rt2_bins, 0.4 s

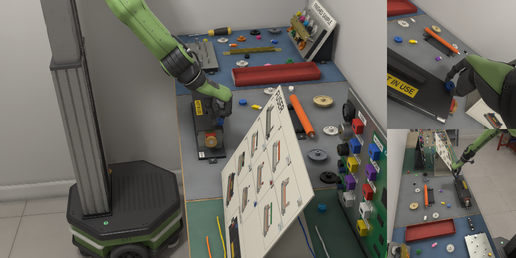R 353 -600 99, 0 0 -100, 100 -6 0, 0, tips 2 36 124, 28 59 126, 6 43 70, -10 41 62. Base. Camera 158 -1817 843, 8 84 -53, 99 -14 -6

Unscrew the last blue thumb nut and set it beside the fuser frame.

0 128 128 128 128 128 128 227 128 115 129 127 140 130 128 128 128 128 128 128 128 128 128
